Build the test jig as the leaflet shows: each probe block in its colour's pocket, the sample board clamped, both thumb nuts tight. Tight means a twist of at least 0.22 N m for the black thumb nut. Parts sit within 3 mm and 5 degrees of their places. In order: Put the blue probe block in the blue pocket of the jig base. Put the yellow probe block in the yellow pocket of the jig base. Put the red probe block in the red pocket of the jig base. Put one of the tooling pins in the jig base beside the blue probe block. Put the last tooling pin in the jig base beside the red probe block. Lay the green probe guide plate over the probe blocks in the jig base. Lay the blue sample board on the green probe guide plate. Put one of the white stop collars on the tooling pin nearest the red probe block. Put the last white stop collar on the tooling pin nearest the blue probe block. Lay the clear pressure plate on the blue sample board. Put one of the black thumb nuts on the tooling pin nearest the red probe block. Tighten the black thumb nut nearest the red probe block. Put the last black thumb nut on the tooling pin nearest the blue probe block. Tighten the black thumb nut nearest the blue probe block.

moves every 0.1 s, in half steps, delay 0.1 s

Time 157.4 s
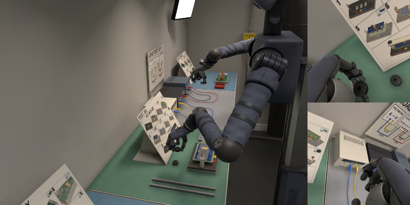C521 R565627652500600500431500572023t516520606i516574607m506543574r490540566l479539559e653574674 L524671535499600501599501483024t515474624i524436625m506434625r490458556l478459551e558621448

L618488500498454498500e556558549
L604496500498464498500e553550545
L587508500498472498500e548538536
L557524501496482497500
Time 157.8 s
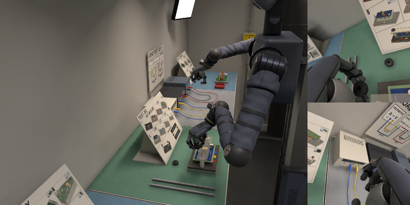C521 R565627652500600500431500572023t516520606i516574607m506543574r490540566l479539559e653574674 L547669534499600501599501514024t515474624i524436625m506434625r490458556l478459551e569633456

L524536503498490498500
L504532501498494498500
hold
hold
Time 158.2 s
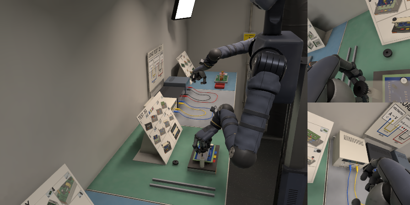C521 R565627652500600500431500572023t516520606i516574607m506543574r490540566l479539559e653574674 L552674534500600500597500522024t515474624i524436625m506434625r490458556l478459551e575636459

L502500500t504484496r500498500
hold
hold
L500502502
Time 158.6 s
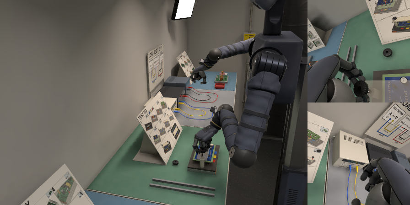C521 R565627652500600500431500572023t516520606i516574607m506543574r490540566l479539559e653574674 L552674534500600500598500522024t516474624i524436625m506434625r490457556l478459551e575636459

L497504504
L498506502
L500508500t501484496
L502510500
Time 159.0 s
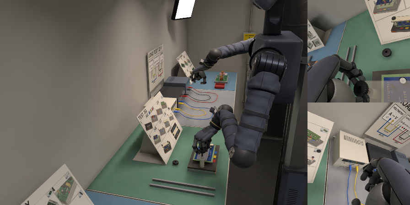C521 R565627652500600500431500572023t516520606i516574607m506543574r490540566l479539559e653574674 L552675535500600500598500522024t516474624i524436625m506434625r490457556l478459551e575636460

L502510500
hold
L500504500
hold
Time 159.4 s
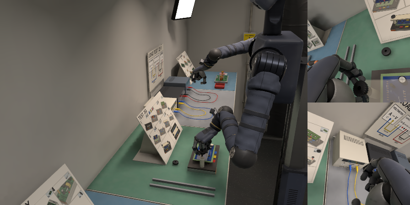C521 R565627652500600500431500572023t516520606i516574607m506543574r490540566l479539559e653574674 L552677535500600500598500522024t515474624i524436625m506434625r490457556l478459551e575636460

hold
L502504500
L500508500
L500512500
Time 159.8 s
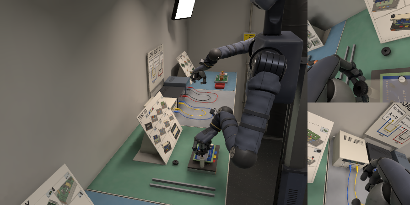C521 R565627652500600500431500572023t516520606i516574607m506543574r490540566l479539559e653574674 L552678534500600500598500522024t515474624i524436625m506434625r490457556l478459551e575636460

L500512500
hold
hold
L502502500502532498500
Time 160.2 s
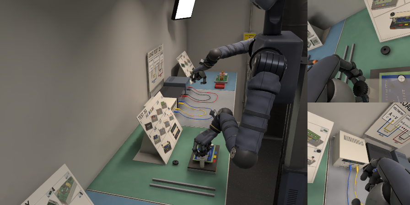C521 R565627652500600500431500572023t516520606i516574607m506543574r490540566l479539559e653574674 L552679534500600500598500522024t515474624i524436625m506434625r490457556l478459551e576636459

L502502500500566498500e459456439
L504500501500592500500
L504502501500606500500
L504502499502612498500e437408423
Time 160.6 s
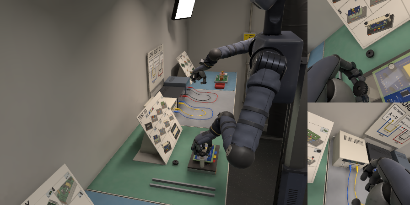C521 R565627652500600500431500572023t516520606i516574607m506543574r490540566l479539559e653574674 L552679534500600499596500471024t515473624i524436625m506434625r490456556l478459551e569628449

L504500499502612498500
L505502497500612498500
L505502497500610498500e425408486
L503500496500598498500
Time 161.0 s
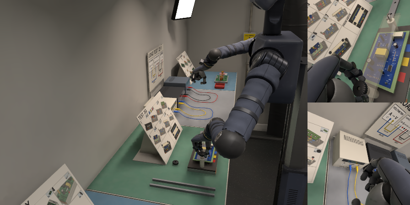C521 R564627652500600500431500572023t516520606i516574607m506543574r490540566l479539559e653574674 L552679534500600499543499410024t515473624i524436625m506434625r490456556l478459551e555610436

L503500496502584498500
L502500498502572498500
L502500498500552498500
L502500498498532500500
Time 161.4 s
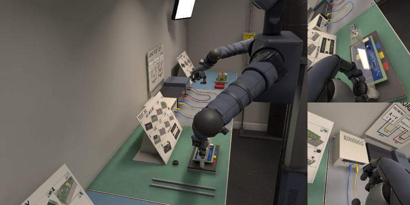C521 R564627652500600500431500572023t516520606i516574607m506543574r490540566l479539559e653574674 L552679534500600500485500401024t515473624i524436625m506434625r490456556l478459551e539592441

L502500498498522500500e464464538
L502500498500520498500
L502500498500520498500
L504500499500522500500
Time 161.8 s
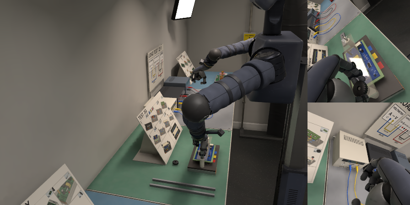C521 R565627652500600500431500572023t516520606i516574607m506543574r490540566l479539559e653574674 L552679534500600500469500405024t515473624i524436625m506434625r490456556l478459551e530583449

L502500498498522500500
L504500499498522498500e466452571
L502500498500520500500e478464553
L500502498500520502500
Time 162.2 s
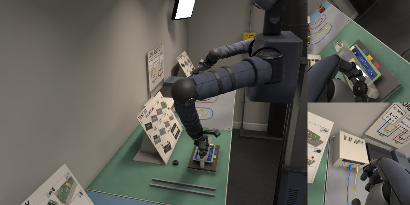C521 R564627652500600500431500572023t516520606i516574607m506543574r490540566l479539559e653574674 L552679534501600500454500411024t515473624i524436625m506434625r490456556l478459551e523573462

L500502498500534502500e520546461
L499502496500560500500
L499502496500582498500
L498500498498598498500
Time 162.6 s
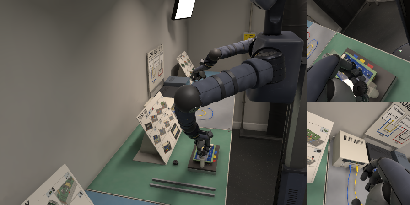C521 R565627652500600500431500572023t516520606i516574607m506543574r490540566l479539559e653574674 L552679533499600500427499432024t515473624i524436625m506433625r490456556l478459551e525579460

L498500500498606500500e483520576
L498502500500610500500e480506594
L498500500500612500500
L498500500500612500500e490500604
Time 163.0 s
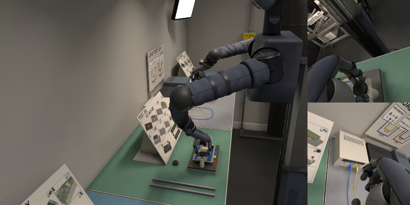C521 R564627652500600500431500572023t516520606i516574607m506543574r490540566l479539559e653574674 L552679533500600500400500503024t516473624i524436625m506434625r490456556l478459551e522583474

L498500500500612500500
L498500502500612502500
L498500502500612502500e511524561
L498500502500612502500t501487497i498508498m501505499e518550532
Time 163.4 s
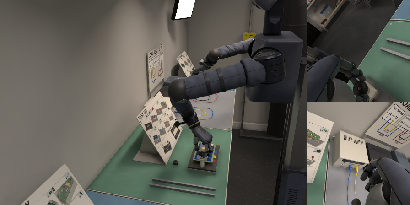C521 R565627652500600500431500572023t516520606i516574607m506543574r490540566l479539559e653574674 L551679534500600500435500576024t516473624i524436625m506434625r490456556l478459551e521583494

L500500502500610502500t501486496i498509498m501506498e517542528
L500500502502610502500t501485496
L499502504500612500500e506494542
L501500504500612500500e504492531
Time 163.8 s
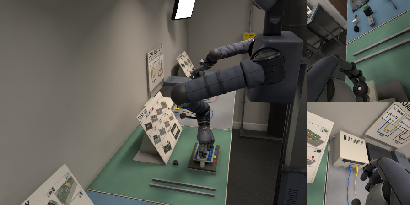C521 R565627652500600500431500572023t516520606i516574607m506543574r490540566l479539559e653574674 L551679534500600501513499599024t516474624i524436626m507434625r490456556l478459551e524590501

L503500505502608500500e501472539
L503500505502592500500e503438572
L504500503500570500500e512420596
L502500502500540500500
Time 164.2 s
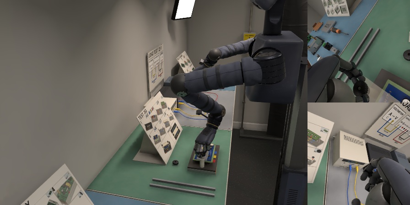C521 R564627651500600500431500572023t516520606i516574607m506543574r490540566l479539559e653574674 L551679534500600501576499565024t516473624i524436626m507434625r490456556l478459551e525583512

L502500502500514500500
hold
hold
Lt501488497i499507498m499506498
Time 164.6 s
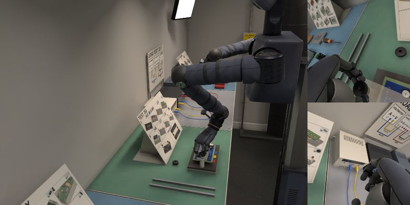C521 R565627652500600500431500572023t516520606i516574607m506543574r490540566l479539559e653574674 L551679534500600500584500555024t515473624i524436626m507433625r490456556l478459551e526576520

L502500500500494500500t500495499i500503499m500502499
L502500500500488500500t500501500i500499500m500499500e496510487
L502500500500478500500t500502500i500498500m500498500e493522472
L500500500500456498500t501503500i499497500m500497500e491550441
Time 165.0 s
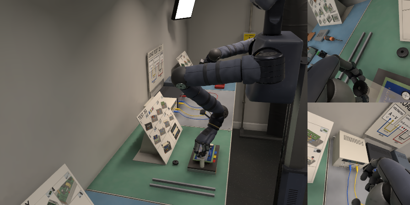C521 R565627652500600500431500572023t516520606i516574607m506543574r490540566l479539559e653574674 L551679535500600500578500562027t515474624i524433626m507431625r490456556l478459551e526579517

L498500498500432498500t500505500i499496500m500497500e492556433
L499500496500408500500i499493500m500497500r500500503l501502502
L498498498500394502500i500495500r500502506l500502505
L500498498500388500500i500498500m500500499r500504505l500501504
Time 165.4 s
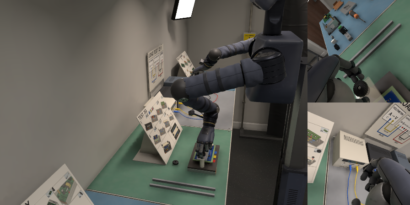C521 R565627652500600500431500572023t516520606i516574607m506543574r490540566l479539559e653574674 L551679534500600500536500593036t515479624i523428626m507427626r490457558l479460552e525587507

L500500498500388500500m500501500r500502505l500500503
L498500498500388500500i500501499r500500502
L499498496500388498500r500500502l501500502
L501498496502388498500r500500502e503512421
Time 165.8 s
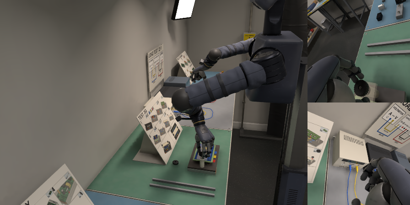C521 R565627652500600500431500572023t516520606i516574607m506543574r490540566l479539559e653574674 L551679534499600500454500589037t515479624i523428625m507428625r490459563l478461556e525593495

L500498498502388500500r500500502l500500502
L500498500500388500500r500500502l500500502
L502500498500388500500e517506401
L502500498502388500500
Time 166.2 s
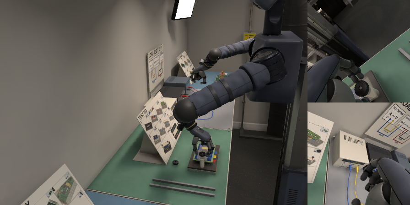C521 R565627652500600500431500572023t516520606i516574607m506543574r490540566l479539559e653574674 L552679534500600499401500514037t515479624i523428625m507428626r490460566l478461559e527596472

L500498498502388500500
L502500498502388500500e538494399
L502500498502388500500
L504498501502396502500
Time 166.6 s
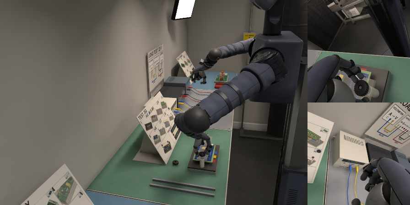C521 R565627652500600500431500572023t516520606i516574607m506543574r490540566l479539559e653574674 L551679533500600499417500444037t515479624i523428625m507428626r490460566l478461559e532596456

L506498501502406502500e550508428
L506498503504412501500e572536432
L504500503504416501500e585554441
L504500501502420502500
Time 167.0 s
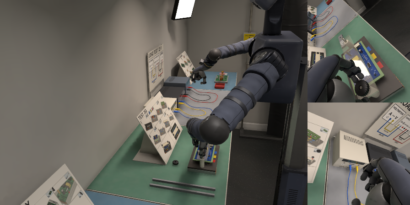C521 R565627652500600500431500572023t516520606i516574607m506543574r490540566l479539559e653574674 L552679534501600499473500404037t515479624i523428625m507428626r490460566l478461559e544599440

L504498501501416504500
L504498503501410504500
L503498505500404502500
L501496506500396502500
